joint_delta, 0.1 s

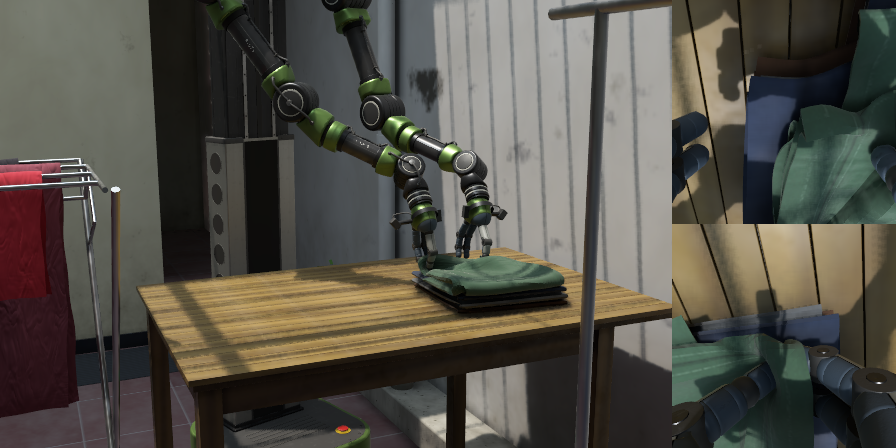R joints -37 29 36 -43 -48 -93, 566 82 872, 3 10 -99, -92 39 1, 0, tips 0 -10 145, 12 6 146, -12 5 147. L joints 4 17 56 32 -42 138, 602 209 874, -3 -10 -99, 93 -36 1, 107, tips 0 66 143, 12 -57 147, -12 -57 147. Torso joints 837. Base. Camera 1918 -1272 1328, -77 61 -18, 62 78 -1

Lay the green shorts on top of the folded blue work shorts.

R500501498501501500500t500515493i500488495m500486493 L502494509499496500493t500493502i500499500m500500500 B500500500
